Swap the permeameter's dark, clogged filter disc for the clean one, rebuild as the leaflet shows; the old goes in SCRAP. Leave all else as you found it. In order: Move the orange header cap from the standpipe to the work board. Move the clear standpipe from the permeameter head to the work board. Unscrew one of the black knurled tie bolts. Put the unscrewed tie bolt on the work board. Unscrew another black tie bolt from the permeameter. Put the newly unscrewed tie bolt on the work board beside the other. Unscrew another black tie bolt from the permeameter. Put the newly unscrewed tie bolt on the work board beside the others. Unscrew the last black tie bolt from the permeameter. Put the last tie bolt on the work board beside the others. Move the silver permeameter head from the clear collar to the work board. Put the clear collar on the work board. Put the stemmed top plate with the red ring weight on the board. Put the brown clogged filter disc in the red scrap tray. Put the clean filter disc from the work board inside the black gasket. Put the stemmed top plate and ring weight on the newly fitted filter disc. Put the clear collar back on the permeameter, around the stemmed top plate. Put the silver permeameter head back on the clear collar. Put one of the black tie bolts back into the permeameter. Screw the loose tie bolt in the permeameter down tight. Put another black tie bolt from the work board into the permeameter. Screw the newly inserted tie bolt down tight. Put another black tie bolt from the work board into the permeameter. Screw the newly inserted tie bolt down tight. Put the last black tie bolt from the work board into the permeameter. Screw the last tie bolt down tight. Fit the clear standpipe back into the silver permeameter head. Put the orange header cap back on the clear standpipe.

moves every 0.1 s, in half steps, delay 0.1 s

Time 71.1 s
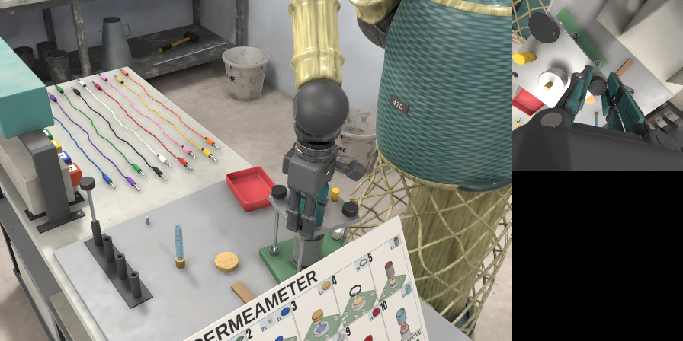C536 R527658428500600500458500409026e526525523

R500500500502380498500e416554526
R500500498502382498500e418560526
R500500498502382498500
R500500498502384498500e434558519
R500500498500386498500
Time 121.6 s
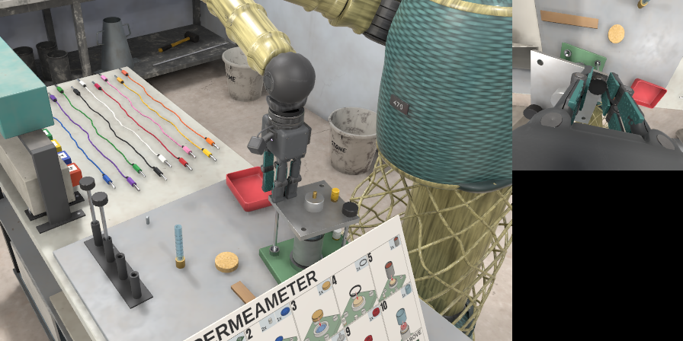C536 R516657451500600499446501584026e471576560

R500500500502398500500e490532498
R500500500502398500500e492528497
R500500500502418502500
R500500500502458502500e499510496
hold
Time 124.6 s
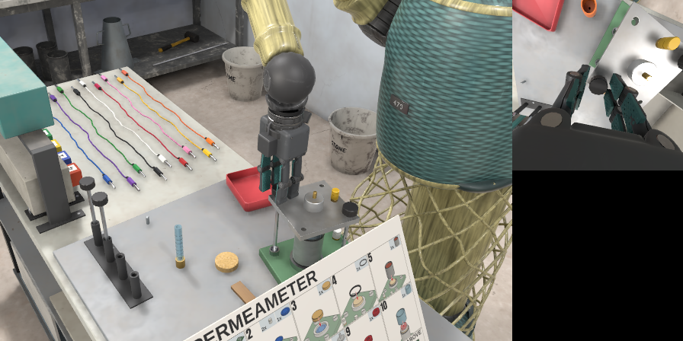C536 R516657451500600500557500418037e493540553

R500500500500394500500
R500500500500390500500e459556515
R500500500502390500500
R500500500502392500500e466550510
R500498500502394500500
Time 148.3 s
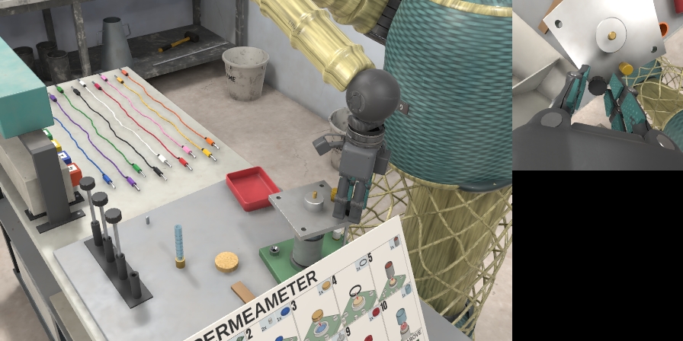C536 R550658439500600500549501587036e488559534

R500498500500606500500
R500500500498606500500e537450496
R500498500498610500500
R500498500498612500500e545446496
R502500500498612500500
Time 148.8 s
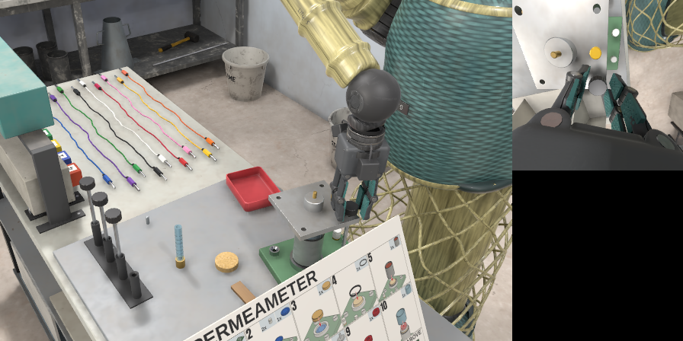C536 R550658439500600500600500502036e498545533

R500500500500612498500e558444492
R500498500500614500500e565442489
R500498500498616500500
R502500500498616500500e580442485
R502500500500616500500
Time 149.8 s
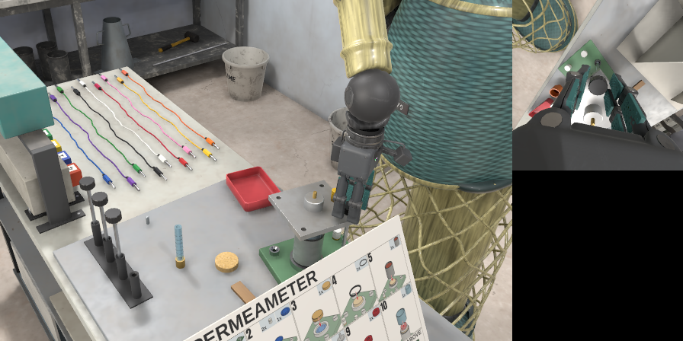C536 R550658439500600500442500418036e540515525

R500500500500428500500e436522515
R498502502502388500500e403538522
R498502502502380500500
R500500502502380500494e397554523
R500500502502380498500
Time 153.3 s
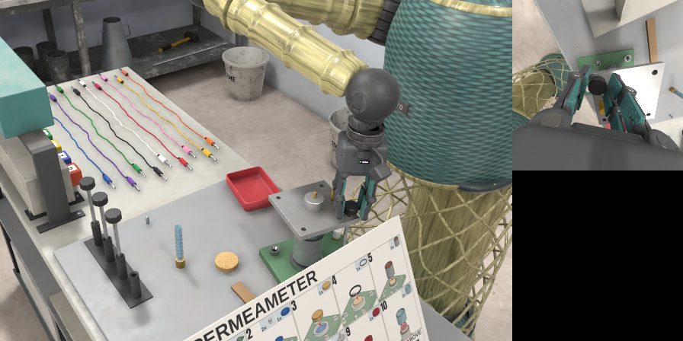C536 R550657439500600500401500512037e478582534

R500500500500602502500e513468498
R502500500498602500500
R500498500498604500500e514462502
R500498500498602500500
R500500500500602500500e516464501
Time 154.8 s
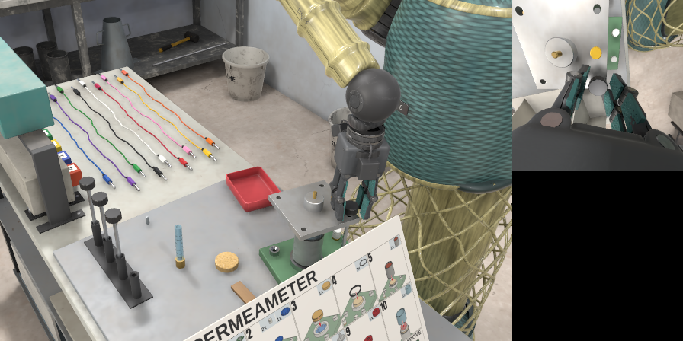C536 R550657439500600500600500502037e497546533

R502498500500612500500
R502498500498614500500e563442491
R500498500498616500500
R500500500500616500500e575442487
R500500500500618500500
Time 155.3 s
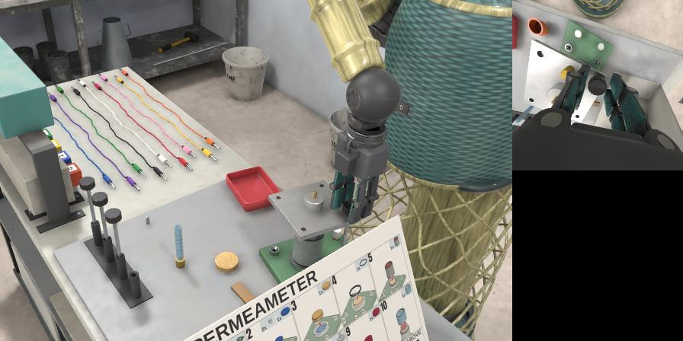C536 R550657439500600500549500413037e514530530

R500500500498618500500e588448483
R502498500498616500500e588454483
R502498502500616500500e595458480
R500500500500600500484
R500500498500518500500e513494496
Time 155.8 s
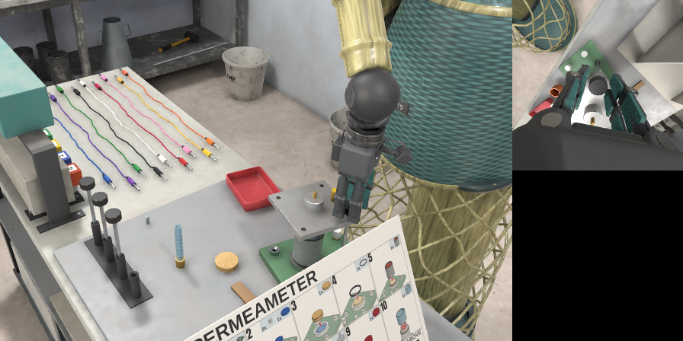C536 R550657439500600500443500418037e538516525

R500500500500430500500e434524515
R498500502500388500500
R500500502500380500500e399550523
R500500502502380500500
R500500500502378498500e402562517
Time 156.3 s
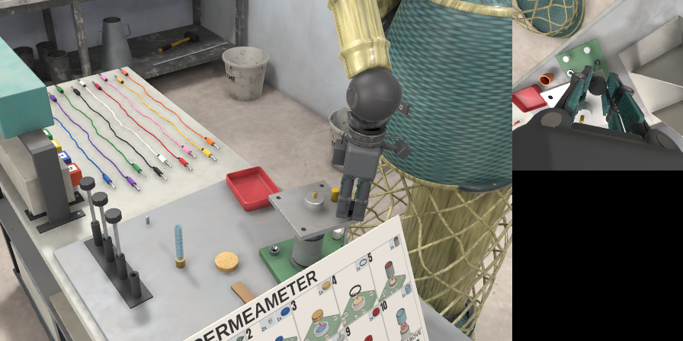C536 R550657439499600500489500401026e527521528

R500500500502378498500e404568516
R500500500502380500500e414570514
R500500500502384500500
R500500500502386500500e436566507
R500500500502388500500
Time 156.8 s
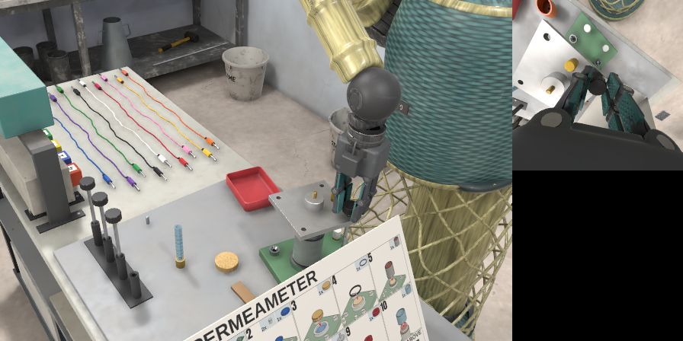C536 R550657439500600499585500447026e505538532

R500500500502388500500e449562503
R500500498502390500500e453562502
R500500498502392500500e461556501
R500500498502392500500e465552500
R500500498502392500500e467552500
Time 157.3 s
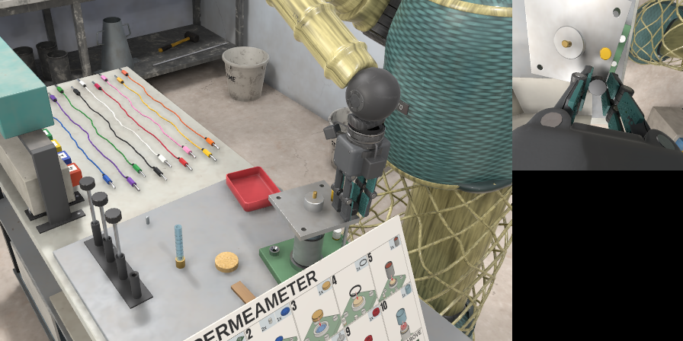C536 R550657439500600500588500548026e491554534

R500500500500394500500e471550501
R500500500500394500500e475548502
R500500500502394500500e478546498
R500500500502394500500e480544499
R500500500502396500500e482540499
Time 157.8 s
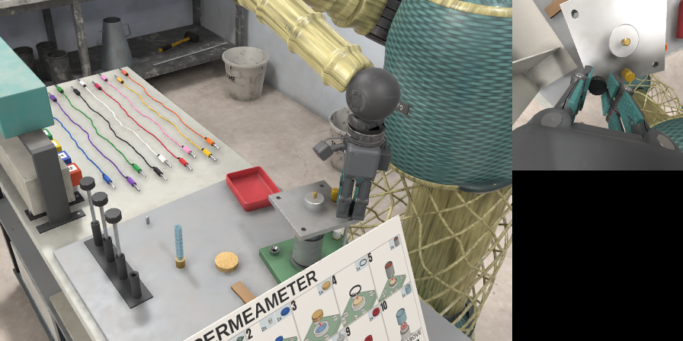C536 R550657439500600500506500600026e483567534

R502500500502398500500e484538497
R502500500502398500500e486536498
R502500500502398500500e489536496
R502500500502398500500e490532496
R500500500502398502500e490532496
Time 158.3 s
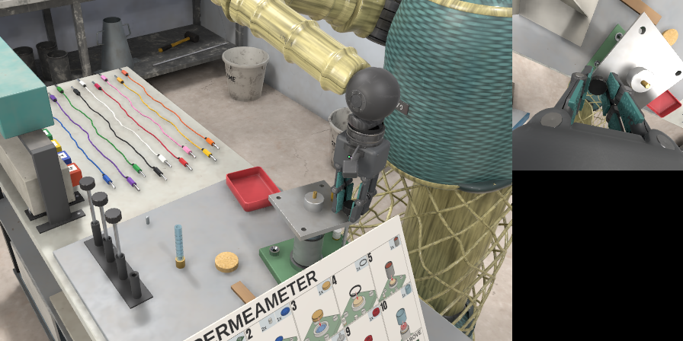C536 R550657439500600499420501560026e479578534

R500500500502398502500e493532495
R500500500502404502500e495528493
R500500500502440502500
hold
hold
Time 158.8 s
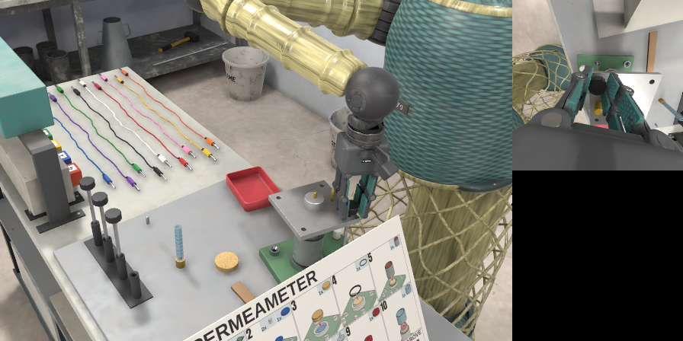C536 R550657439501600499402500481026e476586534

hold
R500500500502544502510e507484495
R500500500500588502500e511470498
R500500500500604502500e510466500
R502498500500604500500
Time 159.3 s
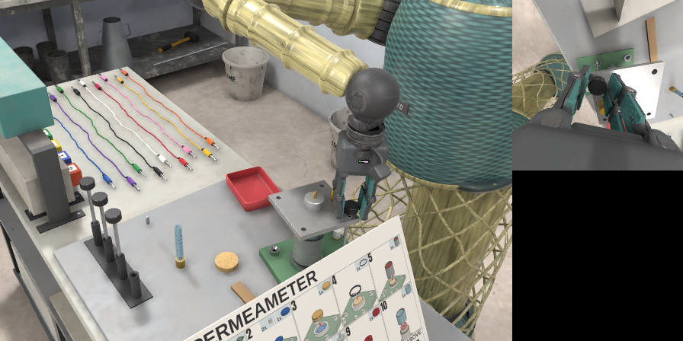C536 R550657439500600500401500512037e477583534

R500498500498604500500e512464502
R500498500498606500500
R500500500500606500500e514464500
R502498500500604500500e514466500
R500500500498604500500
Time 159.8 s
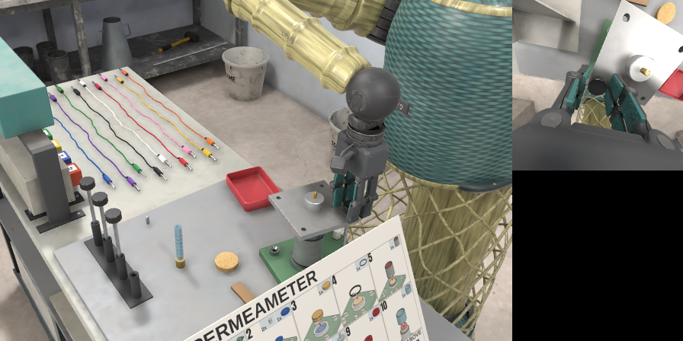C536 R550657439500600500457500590037e481573534

R500500500498604500500e518458503
R502500500498604500500e518462501
R502500498500604500500
R500500500500604500500e527454499
R500498500498604500500e526456501
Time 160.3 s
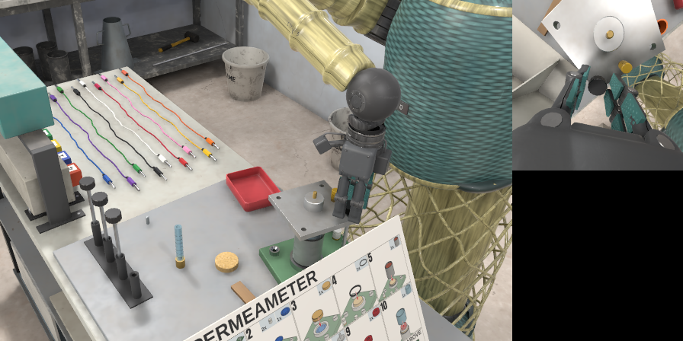C536 R550657439500600500552500585037e487561534

R500498500498606500500e528454501
R500498500500608500500
R500500500500608500500e539446497
R502498500498610500500e541448497
R500500500498610500500
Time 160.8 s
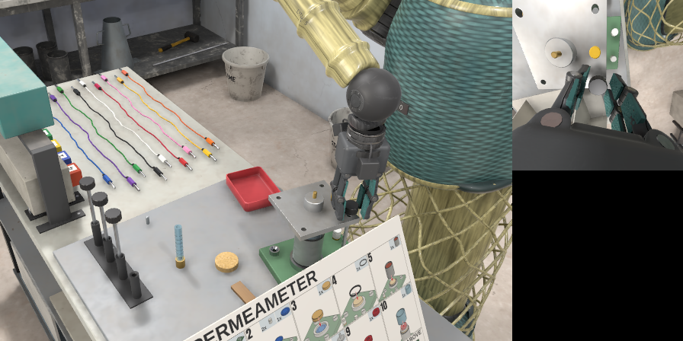C536 R550657439500600500600500500037e496547533

R500500500498608500500e554442493
R500498500500574500484
R500498500500490500500e491510503
R500498500500420500500e454546508
R500500500500392500500
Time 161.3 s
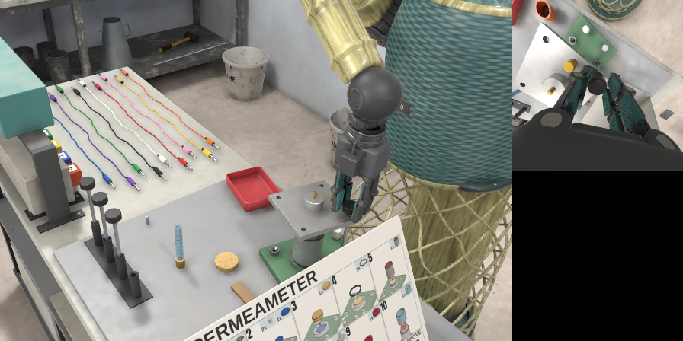C536 R550657439499600500580500441027e504538532

R500500500502388500500e448560505
R500498500502388500500
R500498500502390498500e457560503
R500498500502392500500e459558503
R500498500502394500500
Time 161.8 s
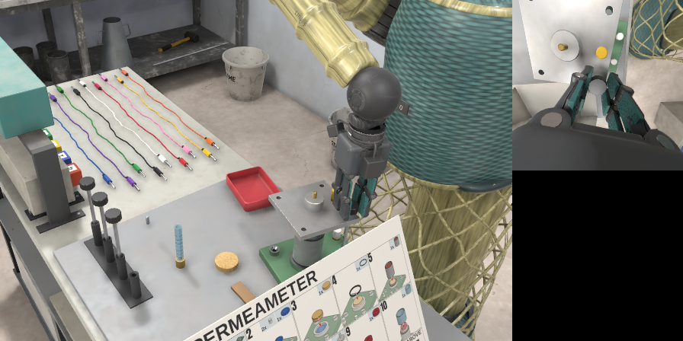C536 R550657439499600500592501539026e492553534

R500498500502396498500e471550501
R500498500502396500500e471552501
R500496500502396500500
R500496500502396498500e478544500
R500496500502396500500e478548500
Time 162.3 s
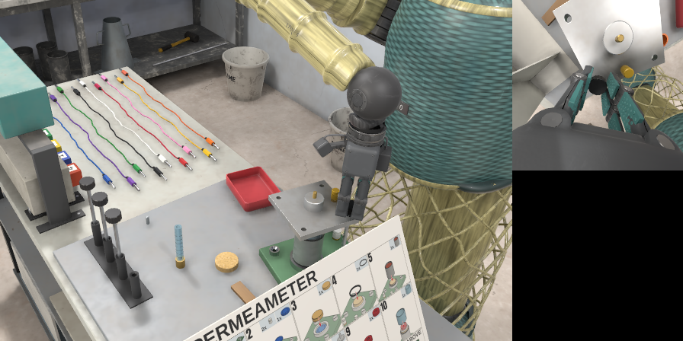C536 R550657439500600500517501599026e484566534

R500496500502396500500
R500496500502394500500e486536498
R500496500502394500500e486538498
R502496500502396500500e489536496
R502500500502396500500e490534496
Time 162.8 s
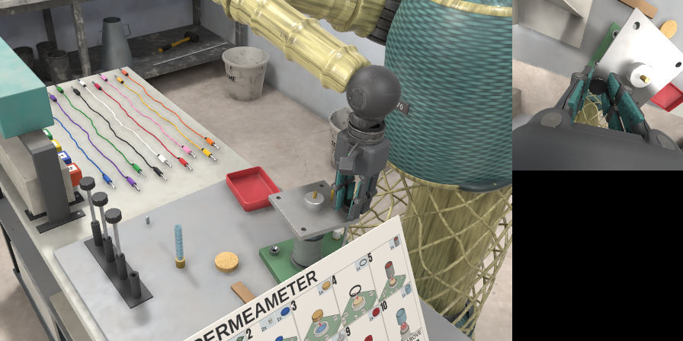C536 R550656439500600500426500568026e479577534

R502500498502396500500e490534496
R500500500500396500500e490532500
R500498500500422500500
R500498500500466500500
hold
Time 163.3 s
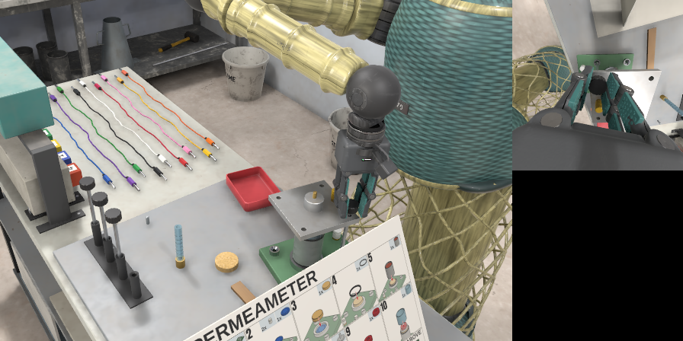C536 R550656439500600500401500483026e477585534

hold
R500498500
R500486500e500498502
R502466500500504500500e501488504
R502442500500528500500e507466507
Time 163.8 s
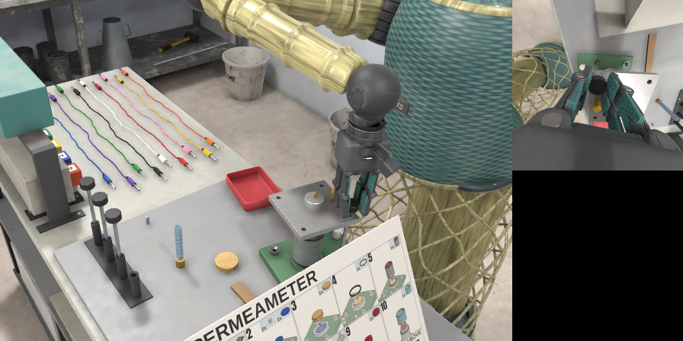C536 R550655439500600500402500480026e477585534

R500422500500552500500e514442513
R502406500500568500500e520428516
R502396500500576500500e525420519
R500392500500578500500e529416521
R500394500500576500500e530418524
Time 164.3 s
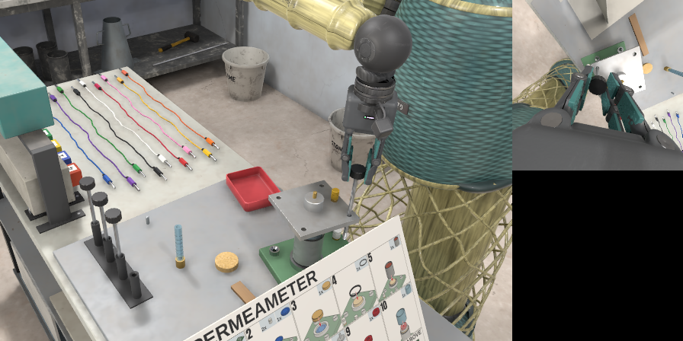C536 R550633439500600500404500529026e481569537

R490400498500576500500e532422526
R474414498500578500500e529432531
R444434492500578500500e519448534
R417456488500578500500e510464534
R399480485498578500500e505476531
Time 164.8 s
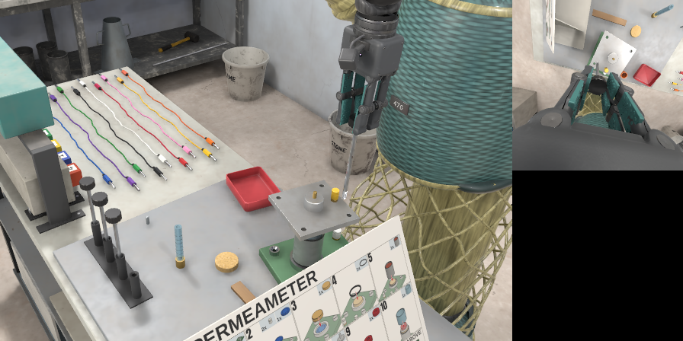C536 R543608438500600500449500586026e489550545

R395498484498576500500e501486527
R395506484500576502500e501490518
R395514484500578502500e500494510
R398522482500578502500e499496506
R398526482500576502500
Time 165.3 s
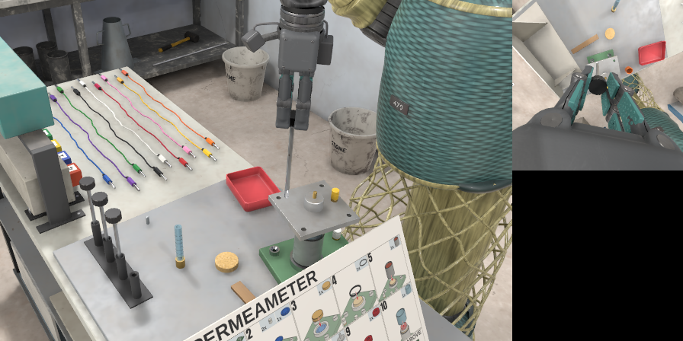C536 R515607434501600500521500598026e489546551

R398528482500576502500e501502496
R399528483500578502500e499508492
R399530485500578502500e498508487
R399530485500576502500e499510484
R399532483500576502500e500512478
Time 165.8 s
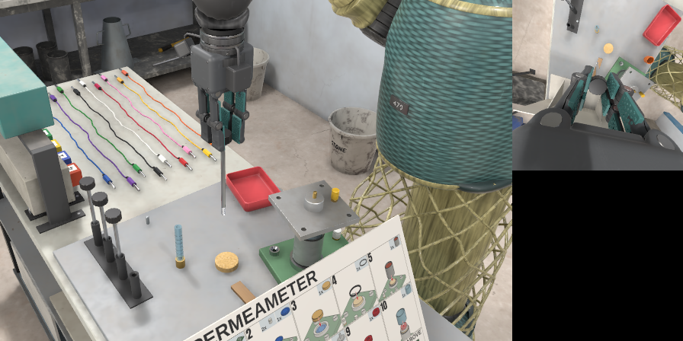C536 R486615429501600500582499557026e488548549

R399536483500578502500e501516472
R401542483500578502500e499520469
R407548484500576502500e498526467
R417560486500576502500e496530465
R429574488500576502500e496534465
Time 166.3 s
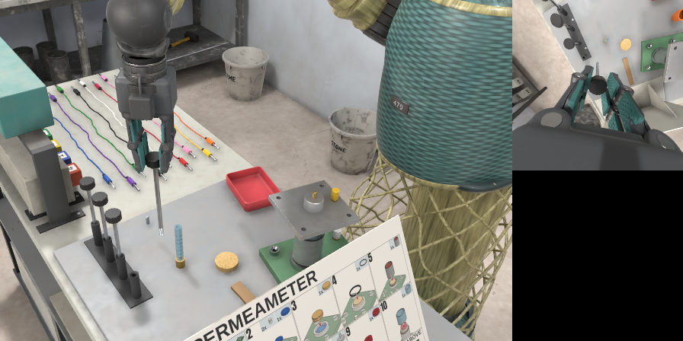C536 R459625425501600500599499487026e488553542

R453578492500570502500e497528473
R477574494500560502500e497522481
R492556497500536502500e496516489
R500538500
R502520500
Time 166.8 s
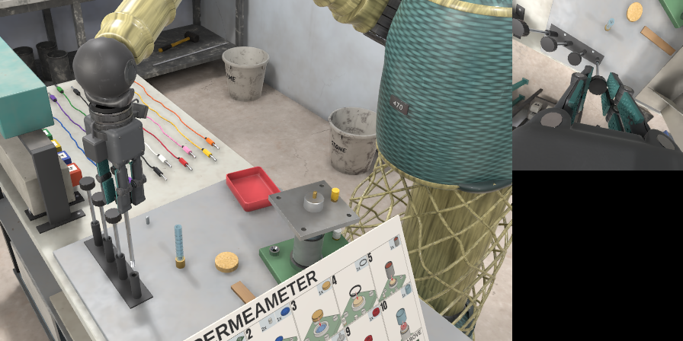C536 R448643423501600500576500435026e487560535

R502508500500500500500
hold
hold
hold
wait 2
R502500500
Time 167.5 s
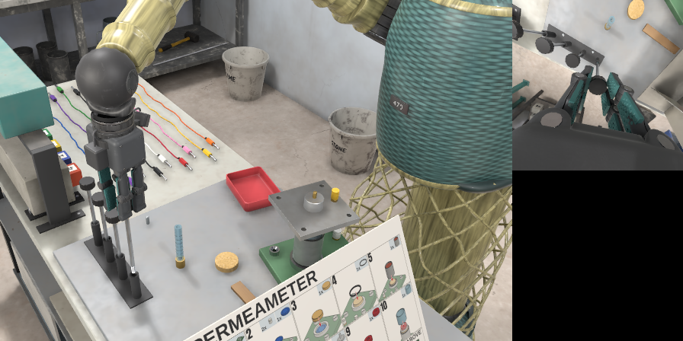C536 R448646423500600500575500434026e486561535

R502504500
R502508500
R500510498
R500508498
R500508500
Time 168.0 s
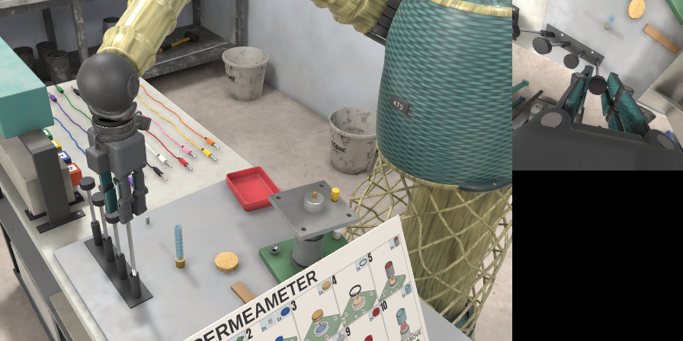C536 R448648423500600500575500434026e486562534

R502506500
hold
hold
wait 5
R500518500
R500536500
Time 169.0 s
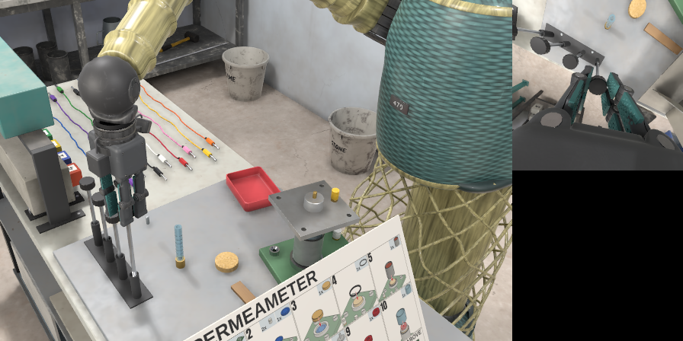C536 R448649423500600500575500434026e486562534

R500546498
R500542498e491522494
R502532498e492520497
R502520500e496510499
R502516500e496508499
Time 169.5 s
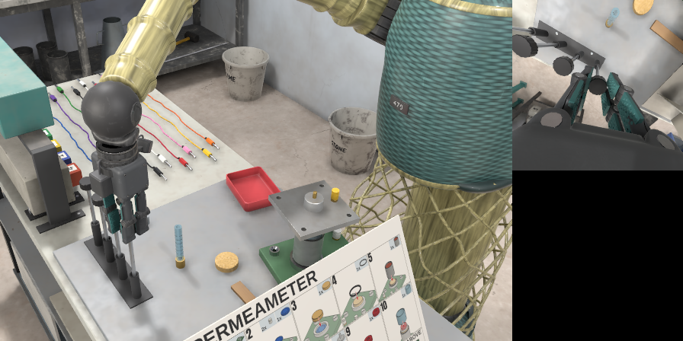C536 R448660423500600500575500434026e484567533

R502514500
R500510500
R500502500500500500511
hold
hold
